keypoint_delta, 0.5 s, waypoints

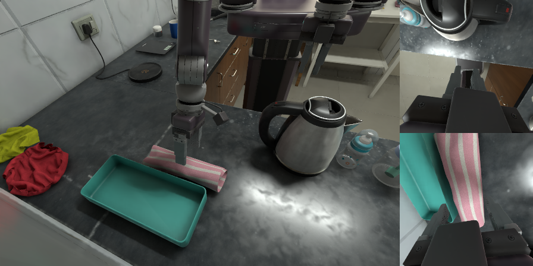R -62 423 321, -13 95 -29, 38 31 87, 80. L 280 279 479, -3 100 -6, -90 0 44, 24. Base. Camera 508, -5 74 67, 100 7 0

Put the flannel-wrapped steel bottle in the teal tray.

R494548487500499500500499500 L500500500 B500500500
